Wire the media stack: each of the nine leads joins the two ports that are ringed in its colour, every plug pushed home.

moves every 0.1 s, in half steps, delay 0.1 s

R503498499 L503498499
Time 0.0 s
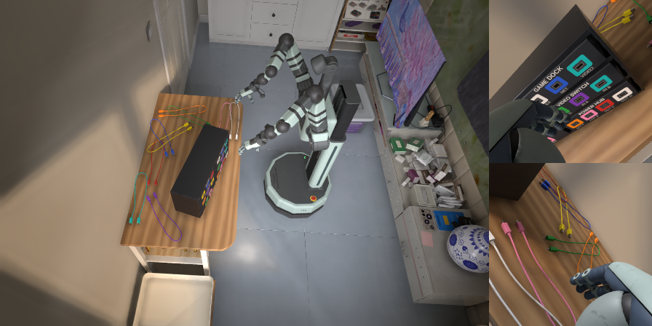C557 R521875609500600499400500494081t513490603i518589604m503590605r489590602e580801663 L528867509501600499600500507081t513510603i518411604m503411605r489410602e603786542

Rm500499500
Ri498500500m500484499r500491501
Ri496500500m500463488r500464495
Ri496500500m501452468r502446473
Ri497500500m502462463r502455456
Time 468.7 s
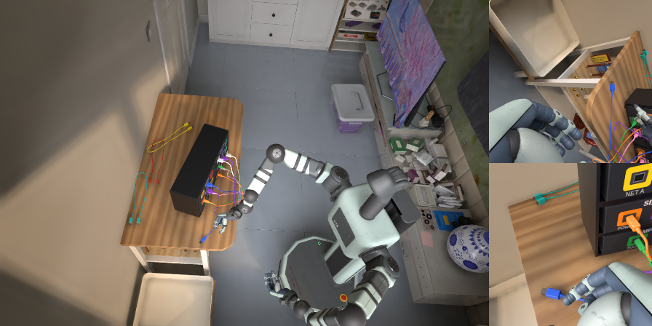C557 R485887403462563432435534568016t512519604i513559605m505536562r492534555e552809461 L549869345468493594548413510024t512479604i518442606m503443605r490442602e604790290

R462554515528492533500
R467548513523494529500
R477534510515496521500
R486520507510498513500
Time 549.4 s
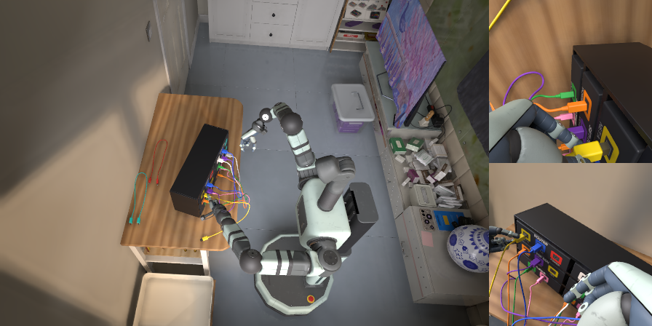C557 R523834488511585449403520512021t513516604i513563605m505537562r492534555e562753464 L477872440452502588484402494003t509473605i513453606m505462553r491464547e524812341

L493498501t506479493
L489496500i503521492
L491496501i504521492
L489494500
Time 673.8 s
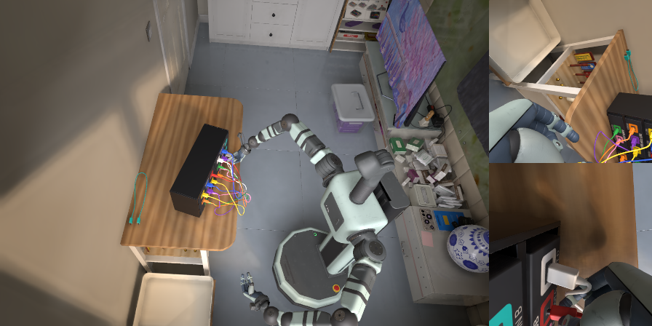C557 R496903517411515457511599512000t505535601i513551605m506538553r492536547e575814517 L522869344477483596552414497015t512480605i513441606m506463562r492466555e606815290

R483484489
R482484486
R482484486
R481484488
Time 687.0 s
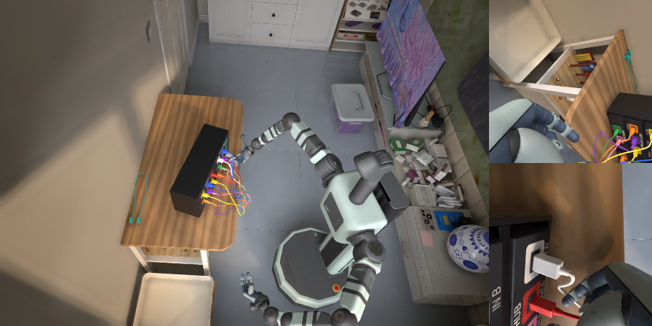C557 R501903514412514454506598519014t513521604i513558605m506536560r492534555e577812518 L521869344477483596552414497015t512480605i513441606m506463562r492466555e606815290

R521490506m500500502
R536484508
R548476509
R558466512503496499500
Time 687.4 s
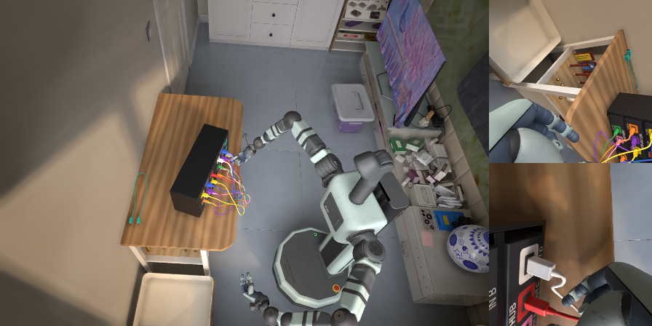C557 R506901516412514454506598518014t513521604i513558605m505536562r492534556e579807519 L521869344477483596552414497015t512480605i513441606m506463562r492466555e606815290

R565454515508488497500
R562438517516482493500
R555424518521474491500
R544414514525466493500
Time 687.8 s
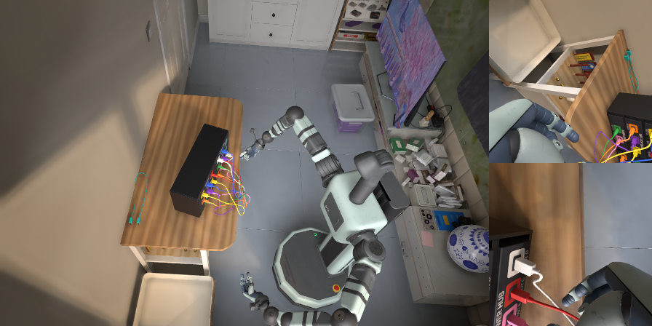C557 R518892519417520448508596525014t513521604i513558605m505536562r492534556e578796516 L521869344477483596552414497015t512480605i513441606m506463562r492466555e606815290

R533408505527462496500
R517404496526458500500
R503404486524456505500
R488404476522456511500
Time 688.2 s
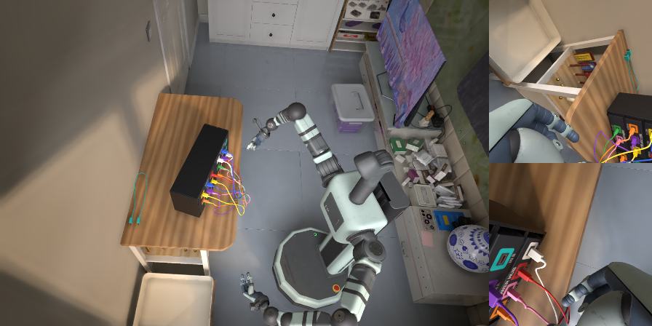C557 R525873520434534433501589545014t513521604i513558605m505536562r492534556e576780505 L521869344477483596552414497015t512480605i513441606m506463562r492466555e606815290

R474406468516456513500
R464410462511456515500
R455412456508458518500
R454420458505462519500
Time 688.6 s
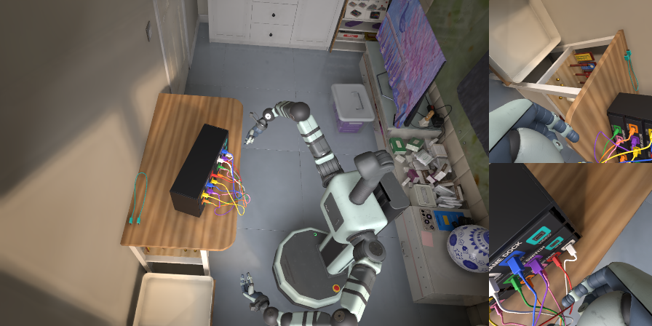C557 R521853513456539419476581553014t513521604i513558605m505536563r492534556e578770496 L521869343477483596552414497015t512480605i513441606m506463562r492466555e606815290

R459430462504466517500
R467446469501474513500
R478464480501484509500
R489480489500492506500
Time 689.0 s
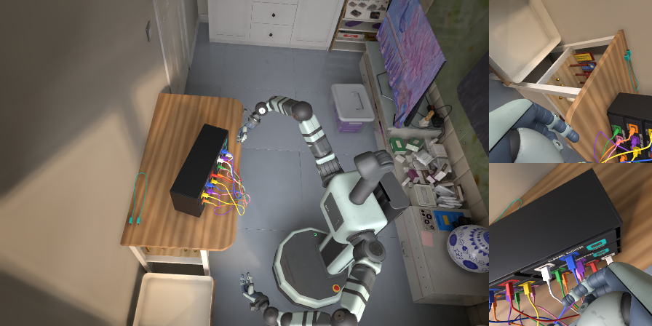C557 R512838504472538412454575547014t513521604i513558605m505536563r492534556e580768495 L521869343477483596552414497015t512480605i513441606m506463562r492466555e606815290

R498490495499496504500
hold
hold
hold
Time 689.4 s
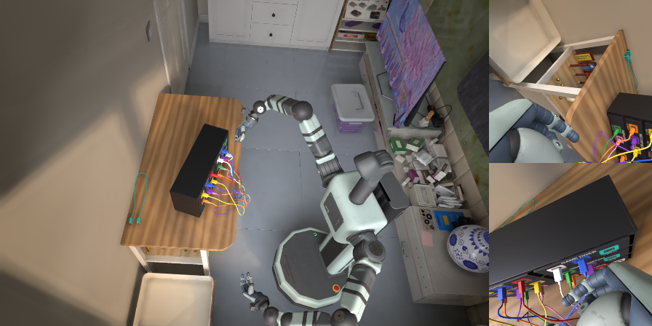C557 R510835503475537410450574544014t513521604i513558605m505536563r492534556e580768496 L521869343477483596552414497015t512480605i513441606m506463562r492466555e606815290

hold
hold
R503500499
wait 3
B501498502
B505492507
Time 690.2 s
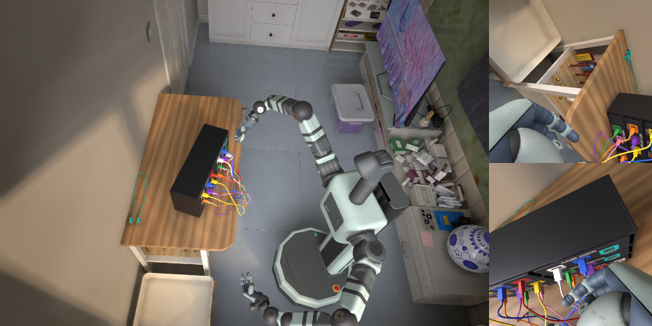C557 R510836503475537410450574544014t513521604i513558605m505536563r492534556e580768496 L521869343477483596552414497015t512480605i513441606m506463562r492466555e606815290

R502500501 B511484514
B516475522
B521467529
B526460535
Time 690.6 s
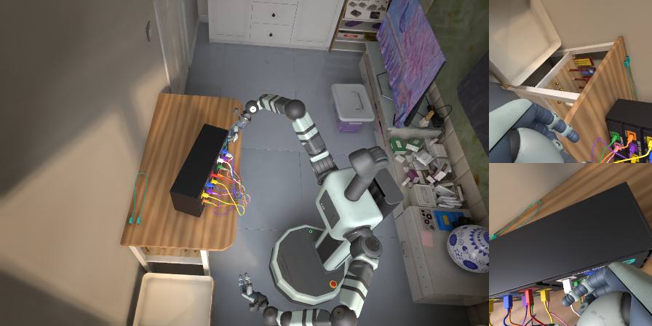C557 R499835501480537409447574542014t513521604i513558605m505536563r492534556e571768498 L518869343472482594552414499015t512480605i513441606m506463562r492466555e605815293

B530454540
B533451543
B536448546
B538445549
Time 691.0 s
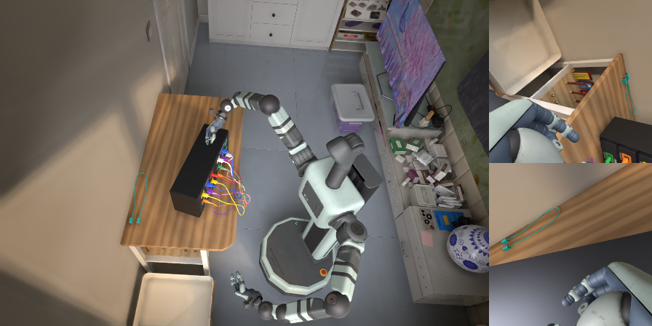C557 R470836499491537407443574535014t513521604i513558605m505536563r492534556e543768504 L508869344461483590551414506015t512480605i513441606m506463562r492466555e601815304

B537444550
B537444550
B536448547
B534451544
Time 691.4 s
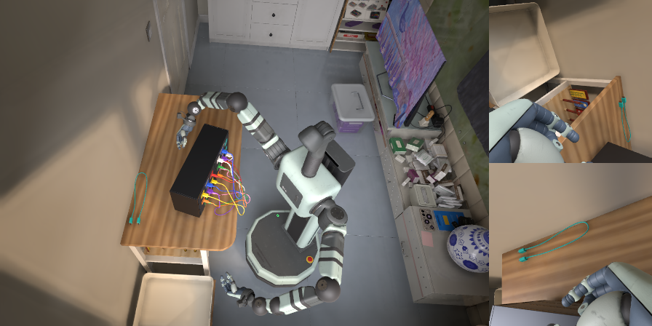C557 R435836490505537407438574526014t513521604i513558605m505536563r492534556e508768506 L497869343448483583550414514015t512480605i513441606m506463562r492466555e595815317

B530455540
B526460535
B522466530
B517474523
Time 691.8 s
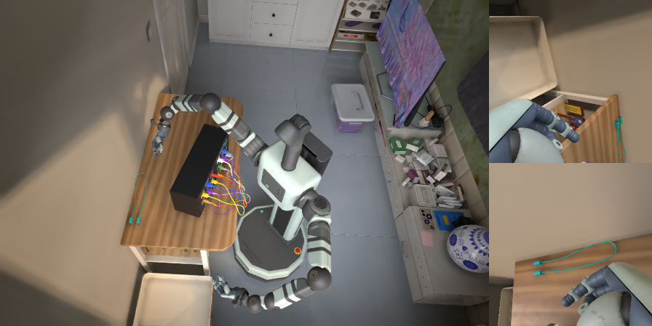C557 R410836479516537408436574518014t513521604i513558605m505536563r492534556e479768503 L488869340438483577548414519015t512480605i513441606m506463562r492466555e589815327

B512482517
B506491509
hold
hold
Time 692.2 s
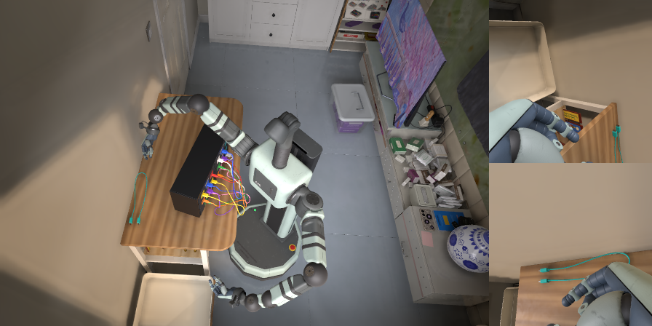C557 R401836475520537409435574516014t513521604i513558605m505536563r492534556e467768501 L485869339435483574547414521015t512480605i513441606m506463562r492466555e586815331

hold
hold
hold
hold
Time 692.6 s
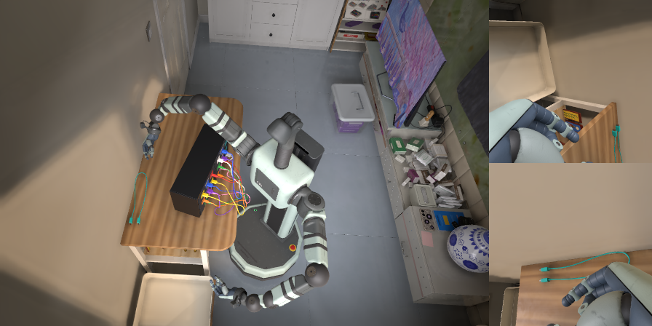C557 R402836475520537409435574516014t513521604i513558605m505536563r492534556e467768501 L486869339435483574547414521015t512480605i513441606m506463562r492466555e586815331

hold
hold
hold
hold
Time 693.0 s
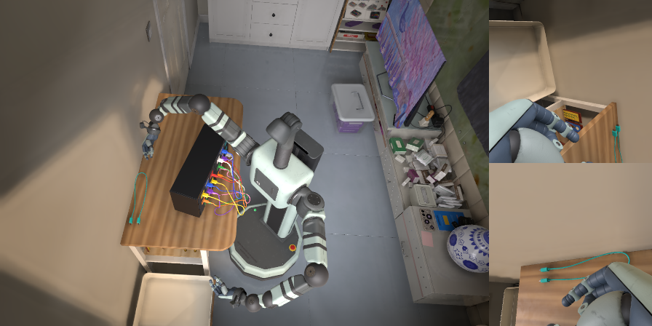C557 R402836475520537409435574516014t513521604i513558605m505536563r492534556e466768501 L486869339435483574547414521015t512480605i513441606m506463562r492466555e586815331

R498510495498498506500
R494526487495496513500
R488548476489494522500
R484566465485490531500
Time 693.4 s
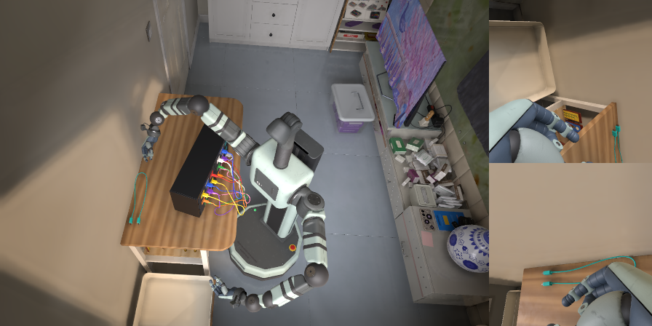C557 R401840473519535408430570512014t513521604i513558605m505536563r492534556e465770501 L486869339435483574547414521015t512480605i513441606m506463562r492466555e586815331

R477584456484490539500
R473596448485490542500
R473602444490492541500
R472602441494494541500
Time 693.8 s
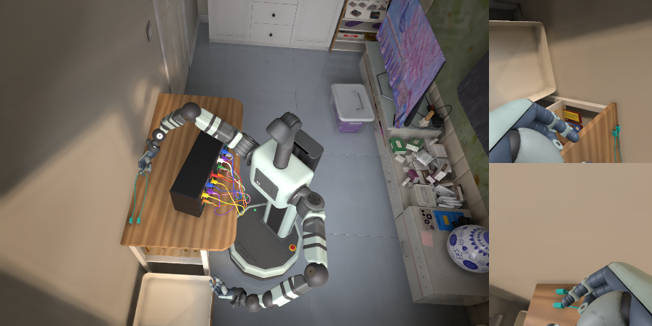C557 R394862460517530406411545498014t513521604i513558605m505536563r492534556e453789503 L486869339435483574547414521015t512480605i513441606m506463562r492466555e586815331

R472598437504498538500
R472596435516500535500
R474592431526500532500e472564426
R475588429533500531500
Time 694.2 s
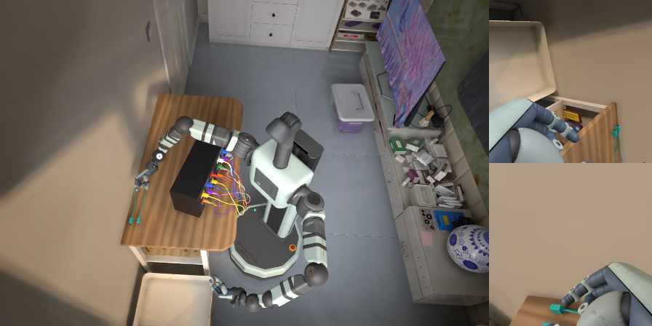C557 R388881449510540409403522499014t513521604i513558605m505536563r492534556e447803499 L486869339435483574547414521015t512480605i513441606m506463562r492466555e586815331

R479578435534502527500
R482562448531502524500
R489544463526500517500
R492526477517500511500
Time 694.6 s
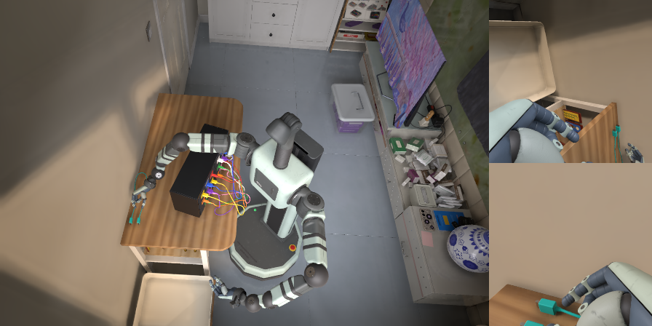C557 R382897436500561421400503503014t513521604i513558605m505536563r492534556e444812482 L486869339435483574547414521015t512480605i513441606m506463562r492466555e586815331

R498512488
hold
hold
hold
hold
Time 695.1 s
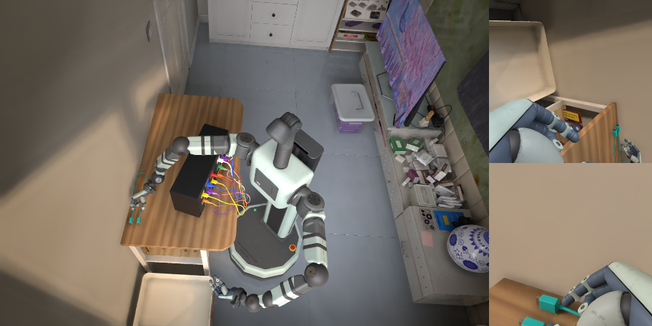C557 R381900434498565424400500503014t513521604i513558605m505536563r492534556e444814477 L486869339435483574547414521015t512480605i513441606m506463562r492466555e586815331

R501502492
R501510481502498501500
R503518471
R503524467500498500500
